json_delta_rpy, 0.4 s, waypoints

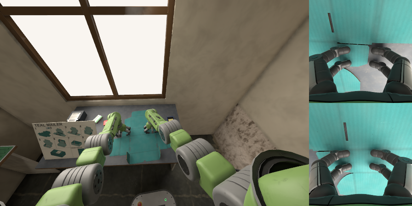R 607 -56 1, 1 0 -100, -1 100 0, 43, tips 19 -30 131, 18 29 130, -18 29 131, -18 -29 131. L 613 197 -1, 1 -8 -100, -1 100 -8, 44, tips 18 30 130, 18 -30 130, -18 -30 131, -18 30 130. Base. Camera 110 -11 864, 70 -10 -70, -14 -99 0

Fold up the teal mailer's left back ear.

{"right": {"position": {"x": -5.0, "y": -1.2, "z": -9.3}, "rotation": {"roll": -0.1, "pitch": 0.4, "yaw": -0.1}, "grip": 0.37, "thumb": {"thumb_x": 0.0, "thumb_y": -0.4, "thumb_z": 0.8}, "index": {"index_x": 0.0, "index_y": 3.0, "index_z": 3.0}, "middle": {"middle_x": 0.0, "middle_y": 4.0, "middle_z": 2.0}, "ring": {"ring_x": 0.0, "ring_y": -1.1, "ring_z": 2.1}}, "left": {"position": {"x": -0.9, "y": -9.5, "z": -2.9}, "rotation": {"roll": -0.2, "pitch": 0.2, "yaw": 0.0}, "thumb": {"thumb_x": 0.0, "thumb_y": 0.0, "thumb_z": 2.1}, "index": {"index_x": 0.0, "index_y": 0.7, "index_z": 0.0}, "middle": {"middle_x": 0.0, "middle_y": 0.5, "middle_z": -0.5}, "ring": {"ring_x": 0.0, "ring_y": 1.1, "ring_z": 2.1}}, "base": {"forward": -0.1, "left": 0.0, "turn_left": 0.0}}
